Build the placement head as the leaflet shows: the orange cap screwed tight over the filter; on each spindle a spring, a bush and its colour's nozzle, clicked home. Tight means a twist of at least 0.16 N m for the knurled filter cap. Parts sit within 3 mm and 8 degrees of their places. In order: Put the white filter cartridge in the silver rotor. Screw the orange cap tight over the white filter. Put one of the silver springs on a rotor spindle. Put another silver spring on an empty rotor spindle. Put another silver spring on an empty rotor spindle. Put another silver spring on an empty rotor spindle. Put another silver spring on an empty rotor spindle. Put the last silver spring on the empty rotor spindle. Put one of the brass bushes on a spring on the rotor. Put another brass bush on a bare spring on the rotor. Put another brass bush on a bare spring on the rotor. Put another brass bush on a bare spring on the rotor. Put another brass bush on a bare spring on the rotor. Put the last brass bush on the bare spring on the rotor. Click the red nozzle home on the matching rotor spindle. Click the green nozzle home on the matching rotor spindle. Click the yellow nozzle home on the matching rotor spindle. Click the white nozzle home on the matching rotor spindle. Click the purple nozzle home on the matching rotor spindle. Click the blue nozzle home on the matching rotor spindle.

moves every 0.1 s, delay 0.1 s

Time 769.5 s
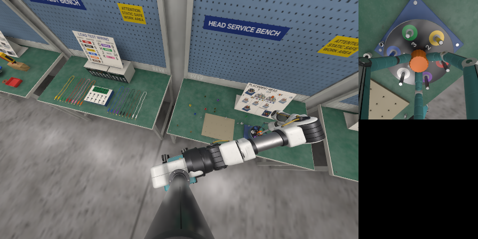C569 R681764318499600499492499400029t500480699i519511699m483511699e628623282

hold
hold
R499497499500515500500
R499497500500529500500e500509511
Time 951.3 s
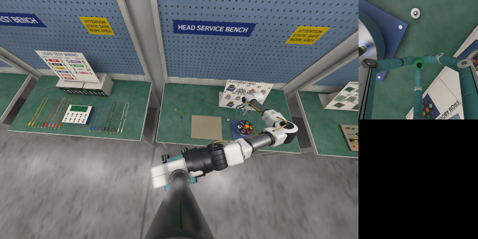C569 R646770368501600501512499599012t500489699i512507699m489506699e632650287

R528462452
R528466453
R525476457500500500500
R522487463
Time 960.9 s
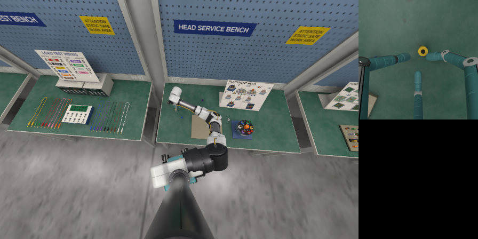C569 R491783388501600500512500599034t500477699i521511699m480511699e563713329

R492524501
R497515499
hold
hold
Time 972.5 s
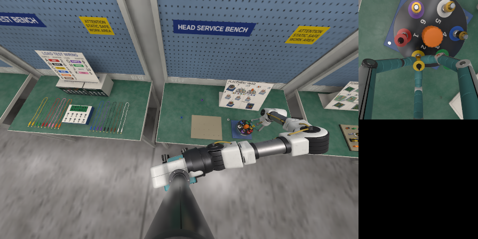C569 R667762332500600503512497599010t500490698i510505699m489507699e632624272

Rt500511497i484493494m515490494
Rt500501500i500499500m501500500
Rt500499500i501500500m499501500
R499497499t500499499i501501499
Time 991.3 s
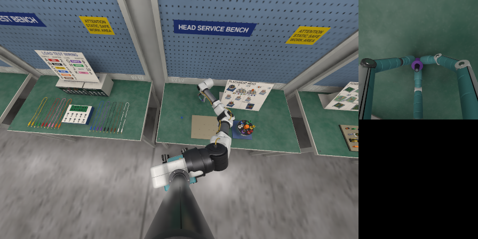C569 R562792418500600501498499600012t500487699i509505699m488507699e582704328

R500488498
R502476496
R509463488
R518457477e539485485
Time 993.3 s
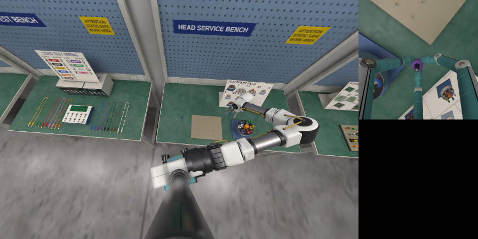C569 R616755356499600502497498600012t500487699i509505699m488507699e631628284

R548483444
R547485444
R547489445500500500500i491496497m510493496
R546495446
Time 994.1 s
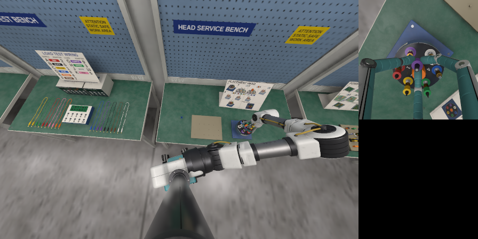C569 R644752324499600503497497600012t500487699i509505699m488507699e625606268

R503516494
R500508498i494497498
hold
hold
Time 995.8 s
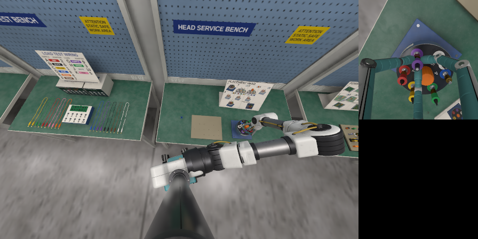C569 R646759322499600502497498600013t500487699i510505700m488507699e627610270

R499503499
R499503499
hold
hold
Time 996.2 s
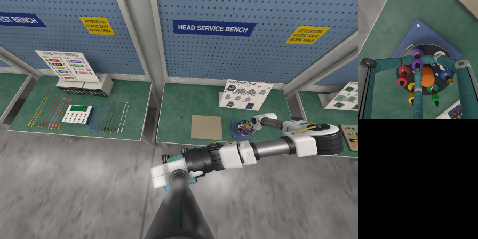C569 R646760322499600502497498600013t500487699i509505700m488507699e627610270

hold
Rt500507498i491496497m510494496
R499500500t500513495i482491492m518489492
R499502500t500521491i473485486m528483486
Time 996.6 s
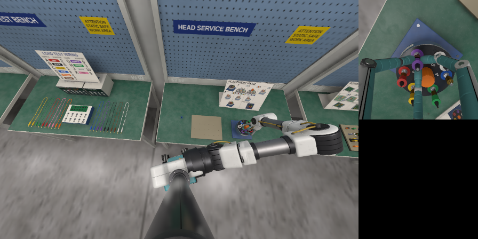C569 R646760322499600502497498600012t500487699i509505700m488507699e627611270

R499503500t500516494i480489491m521487490
R499504500i479489491m523486489
R499505500t499517494i476488489m526484487
R499506500t499520492i473487486m528482485
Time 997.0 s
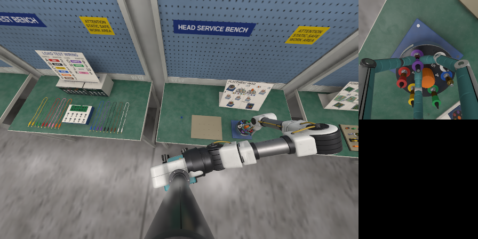C569 R646761322499600502497498600010t500488698i509504699m489507699e627611271

R499507500t499521492i471487486m529481485
R499508500
R499509500
hold
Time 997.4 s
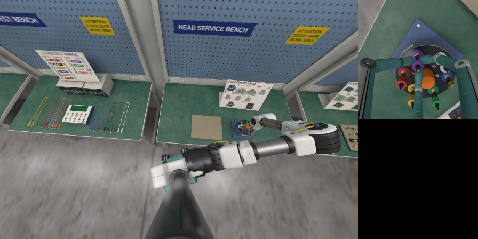C569 R647762323500600502497497600009t500489698i508503698m489507698e628612272

hold
R499502500
R499499500i471489486
R500497500
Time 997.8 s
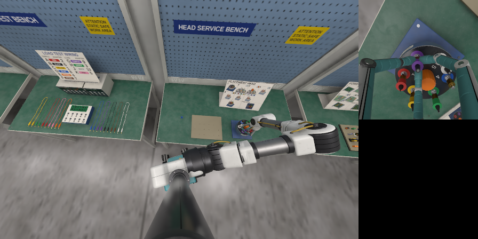C569 R647763323500600502497498600009t500488698i508503698m489507698e629613272

R499496500500499500500
R499496500
R499496500
hold
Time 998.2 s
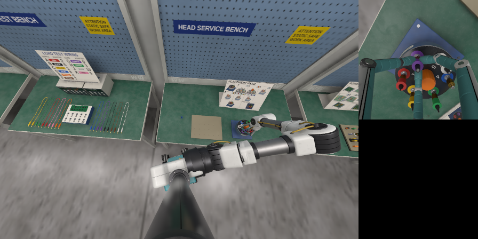C569 R646762322499600502497498600010t500488698i508504699m489507698e628612271

hold
Rt500511496i485494494m515490493
Rt500500499i500500501m501500500
Rt500499500i501500500m499500500
Rt500499500i501501500m499501500
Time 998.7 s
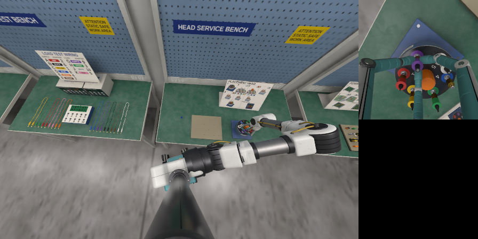C569 R646762322499600502496498600013t500486698i510504700m488507699e627612271

Rt500499500i501501499m498501500
Rt500499499i501502499
Rt500492500i510507499m493504500
Rt500489501i509507500
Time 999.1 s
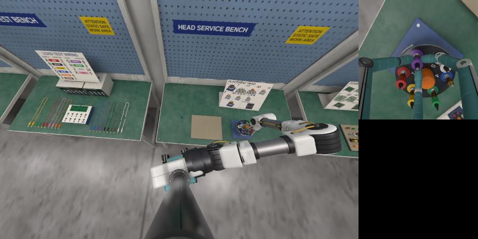C569 R646762322499600502496498600018t500484698i512506699m486508699e627612271

Rt500493502i507505501
Rt500499501
R500499499
R501498499m499500501
hold
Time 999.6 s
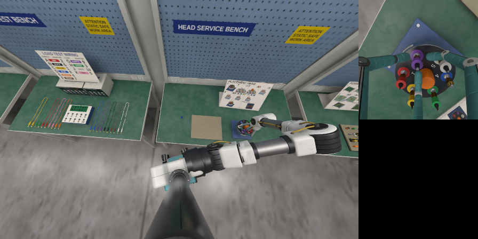C569 R646762322499600502496498600035t500476700i521512699m480512699e627612271

R501498498
hold
hold
hold
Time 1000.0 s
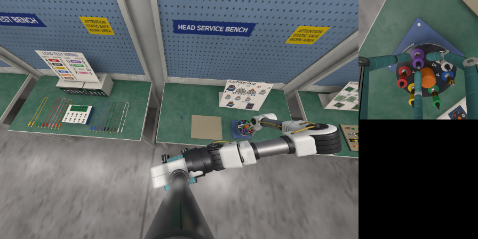C569 R647761322499600502496498600035t500476699i521512700m479512700e627612271

R498488499
R495478500
R482470504
R466472509
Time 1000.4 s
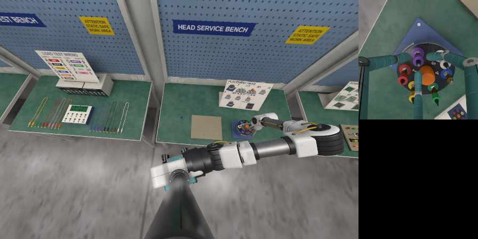C569 R646758322499600502496498600035t500476699i521512700m479512700e626610269

R448483514
R437495518
R431505520
R430511521
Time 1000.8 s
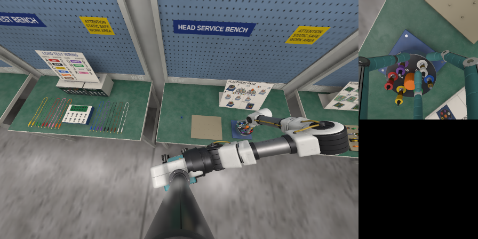C569 R631753327500600502496498600035t500476699i521512700m479512700e624604270

R429513520500501501500
R429514520
R430514520
R430514520
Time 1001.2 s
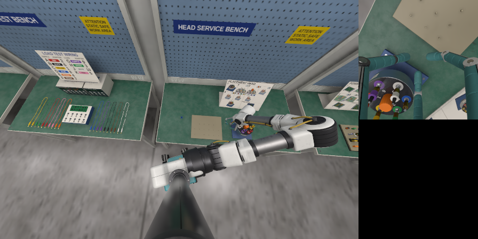C569 R606758335500600501497499600035t500476699i521512700m479512700e627613279

R430514520500500500500
R430514520
R430513521
R430513521
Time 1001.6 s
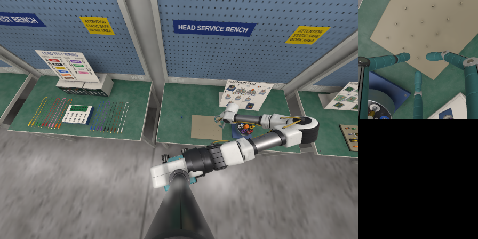C569 R584763341500600501497499600035t500476699i521512700m479512700e632633286

R430513521
R430513520
R430513520500501500500
R430513520
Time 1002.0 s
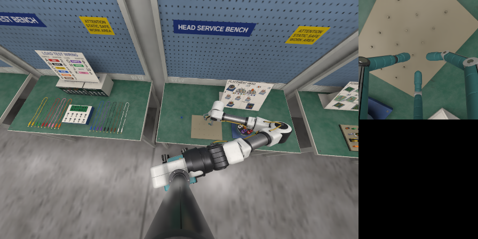C569 R564767348499600501497499600035t500476699i521512700m479512700e632660290

R429513520
R429514520
R429514520
R430514520
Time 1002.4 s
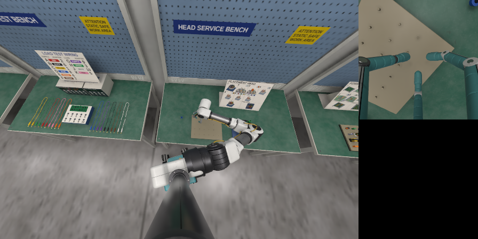C569 R540772355499600500498500600035t500476699i521512700m479512700e613700301

R430514520
R431515520
R433518519e441530528
R439523517500500499500e445524524
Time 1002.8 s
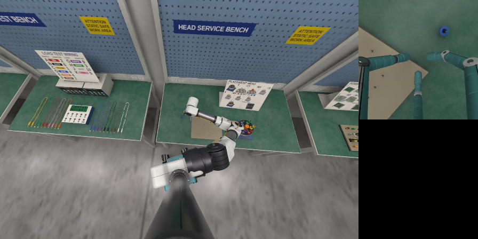C569 R521777361500600500498500600035t500476699i521512700m479512700e599711309

R451529513
R466532509
R481531504
R492525501
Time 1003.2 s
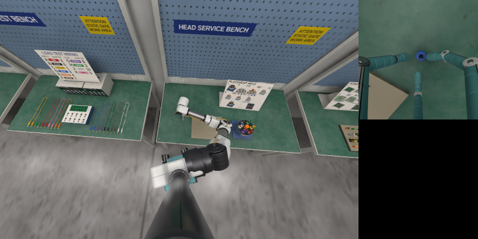C569 R506787366501600499498501600035t500476699i521512700m479512700e581719315

R498516499
hold
hold
hold
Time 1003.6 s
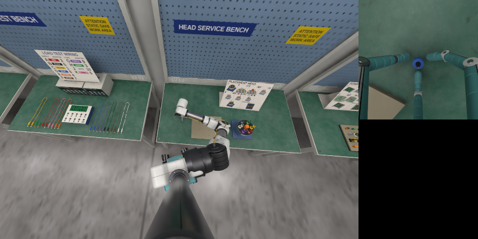C569 R505791366500600500498500600035t500476699i521512700m479512700e580721314

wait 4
R500499498
hold
hold
hold
R499498499500501501500t500503500i498499500m503498500
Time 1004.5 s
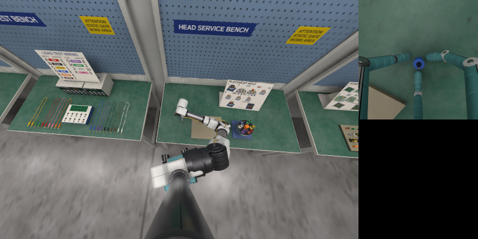C569 R505791366500600500498500600035t500476699i521512700m479512700e580721314

Rt500503499i497498499m504498499
Rt500507498i491495497m509495497
R499498500500501500500t500504500i497498500m504498500
Ri498499501m503499501
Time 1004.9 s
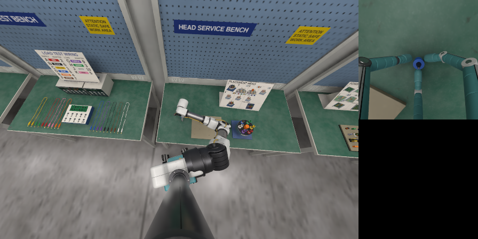C569 R505791366499600500499500600020t500482698i514508698m486508698e581721314

Rt500502502i499500502m502499502
R500499499t500504500i497498500m504498500
Rt500505500i496498500m505497500
Rt500506500i496497500m505497500
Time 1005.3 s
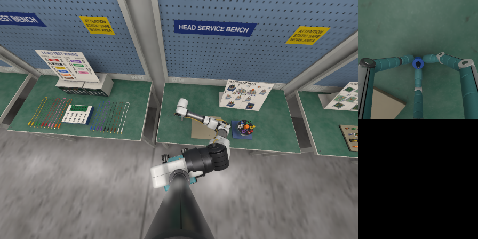C569 R505791366500600500499500600016t500486700i513508699m489507700e581721314

Rt500501500i499499500m501499500
Rt500504498i494496497m506496497
Rt500508496i489494495m511493494
Rm511494495
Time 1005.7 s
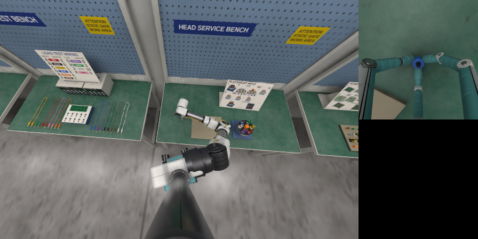C569 R505791366500600500499500600014t500486699i512507699m490506700e581721314

hold
hold
R500488499
R504478498
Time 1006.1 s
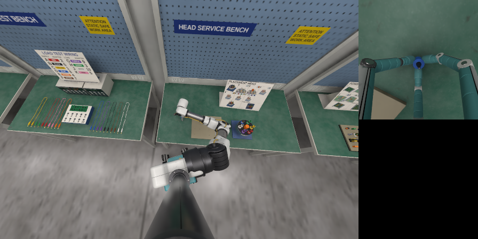C569 R505791366500600500499500600012t500487699i512507699m490506699e581721314

R517467497
R533465494
R550467491
R562472489
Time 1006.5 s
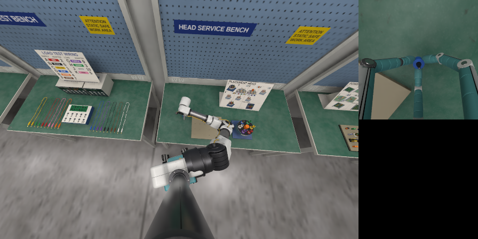C569 R514781365499600500500500600012t500487699i512507699m490506699e589716313

R568477488
R571480489e562457474
R571481489501500500500e561451472
R571482489e559444471
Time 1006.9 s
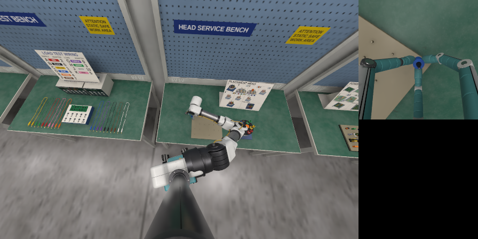C569 R533775362499600500499500600012t500487699i512507699m490506699e603708307

R571482488
R571482488500501499500
R571482488
R571482488
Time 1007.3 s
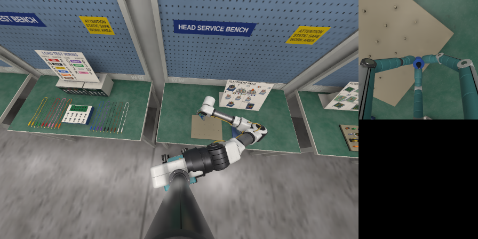C569 R556769359499600502500498600012t500487699i512507699m490506699e621689297

R571482488
R571482489500500500500
R571482489
R571482489
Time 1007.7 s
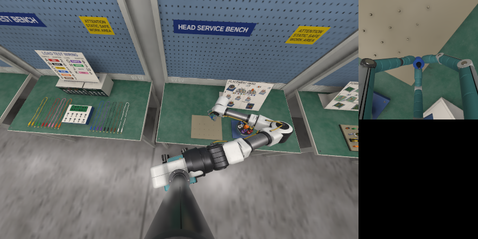C569 R579764355500600501500499600012t500487699i512507699m490506699e632659290

R571482489
R572482489501501500500
R572482489
R572482488
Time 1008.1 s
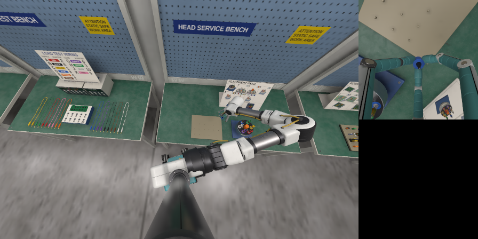C569 R605759352499600502501498600012t500487699i512507699m490506699e630625285

R572482488
R572482488
R571485488
R569488488
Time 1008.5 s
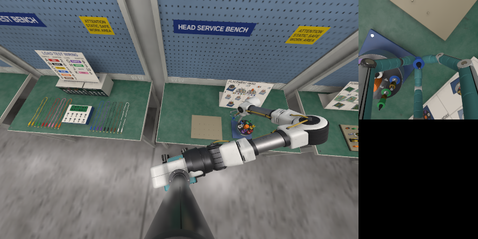C569 R625754349499600502501498600012t500487699i512507699m490506699e628617281

R562496489t500506498i490494496m510496496
R553504490500500499500
R535512493
R520517495
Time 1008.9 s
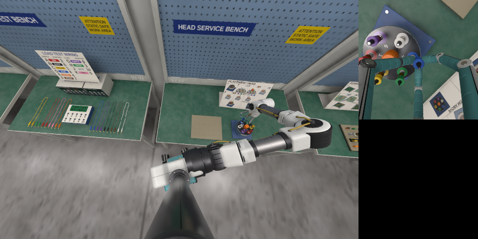C569 R645753346499600503501498600012t500487699i512507699m491506699e628617277

R507513498
hold
R500501499
Rt500504499i493496497m507497498
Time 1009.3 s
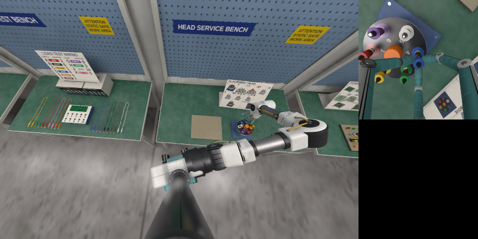C569 R648758345500600502501498600012t500487699i512507699m491506699e629620278

R499499499501500500500
hold
Rt500504499
hold
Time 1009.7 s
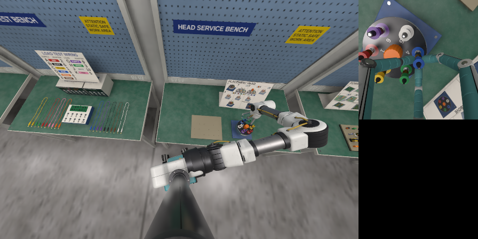C569 R648758345500600503501497600013t500487699i512507699m490506699e629620278

R498499499
R498500499
R499501499
R499502499
R499503499
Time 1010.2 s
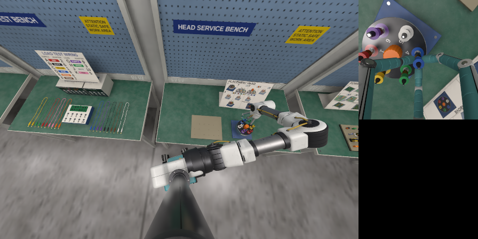C569 R648758345500600503501497600013t500487699i512507699m490506699e629620278

R499504499
hold
R499501499
Ri492497498m506496498
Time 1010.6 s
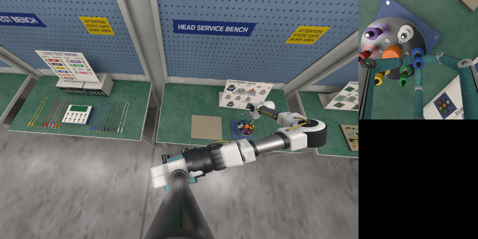C569 R648759345500600503501497600013t500487699i512507699m490506699e630621279

hold
hold
Rt500508497i488493495m512493495
Rt500514495i480489491m520489491
